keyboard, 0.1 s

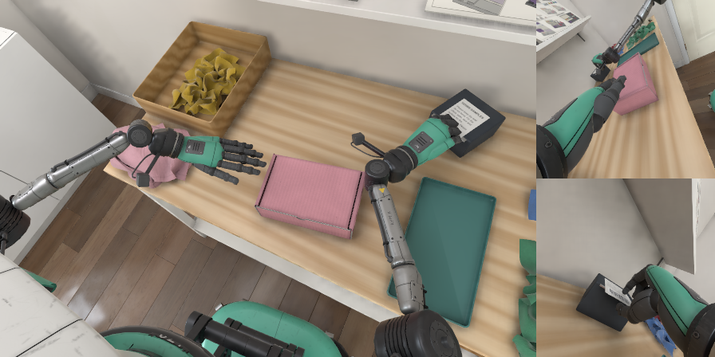R 285 694 438, 65 64 41, 55 -76 34, 10, tips 15 29 124, 15 64 125, 6 44 73, -10 40 65, -21 39 59. L -238 677 364, 21 98 -2, -97 21 11, 30, tips 55 -104 75, 27 -144 97, 4 -153 102, -18 -145 97, -39 -121 88. Base. Camera 776, -17 88 45, 98 19 0

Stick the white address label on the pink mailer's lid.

R> x2 thumb 1 4 0 index 1 -3 0 middle 0 0 -1 ring 0 0 -2 little 0 0 -1
